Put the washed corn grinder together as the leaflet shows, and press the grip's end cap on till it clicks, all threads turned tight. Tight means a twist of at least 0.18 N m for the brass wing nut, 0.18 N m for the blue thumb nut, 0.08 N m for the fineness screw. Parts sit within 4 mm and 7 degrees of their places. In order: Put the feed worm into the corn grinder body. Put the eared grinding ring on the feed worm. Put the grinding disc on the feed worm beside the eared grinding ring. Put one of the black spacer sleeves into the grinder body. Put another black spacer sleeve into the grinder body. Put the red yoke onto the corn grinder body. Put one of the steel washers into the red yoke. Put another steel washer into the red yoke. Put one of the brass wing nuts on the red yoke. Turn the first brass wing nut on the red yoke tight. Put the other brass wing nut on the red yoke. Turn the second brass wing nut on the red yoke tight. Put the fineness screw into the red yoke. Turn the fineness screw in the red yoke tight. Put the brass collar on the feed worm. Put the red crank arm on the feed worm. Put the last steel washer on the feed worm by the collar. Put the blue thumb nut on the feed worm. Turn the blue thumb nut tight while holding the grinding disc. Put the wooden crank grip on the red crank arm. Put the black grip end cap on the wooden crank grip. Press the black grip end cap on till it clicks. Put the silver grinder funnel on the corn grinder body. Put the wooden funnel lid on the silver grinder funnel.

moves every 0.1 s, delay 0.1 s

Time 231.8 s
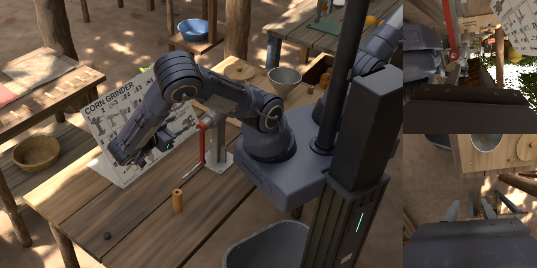C540 R630683645500600500422500563052e680638586 L482704507560523576428476565043e486628446

L510492559498508531500
L513497558498509530500
L515501558497511529500
L516504558496513529500e504489520
L517508559495515528500
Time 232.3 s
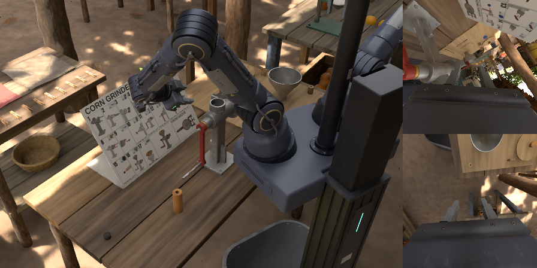C540 R630683645500600500422500563052e680638586 L488702540551558563463448577043e495612462

L517510556495515526500
L517511554495515523500
L516511551495514520500
L516513549495514518500
L517514547495514517500
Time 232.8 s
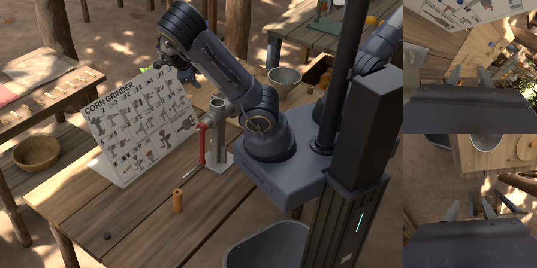C540 R630683645500600500422500563052e680637586 L497708569536583543510450586043e487614478

L518516547494514516500e491511560
L521520551493515516500
L522523553493516515500
L523525555492516514500
L523526554492515512500
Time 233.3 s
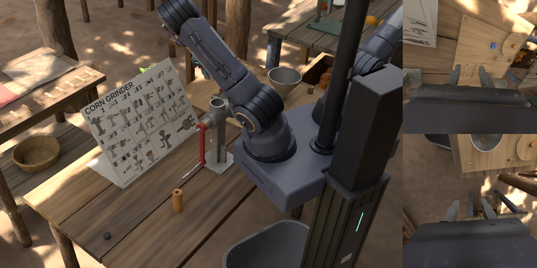C540 R630683645500600500422500563052e680637586 L507718596520595525546469583043e484621512

L524529553493514511500
L523531551494512510500
L523533550494511508500
L523535547494510506500
L521537542494509505500
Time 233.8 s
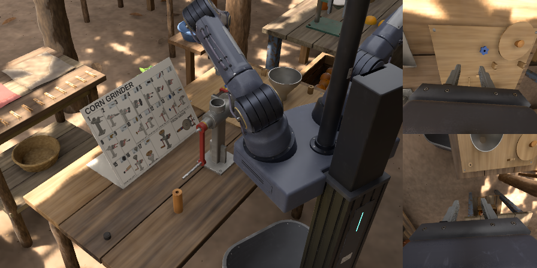C540 R630683645500600500422500563052e680637586 L520735625506599508568490572043e498639549

L518538537495508505500
L511534524497506504500
L506527512498504502500
L501514503
L500505500500501500500
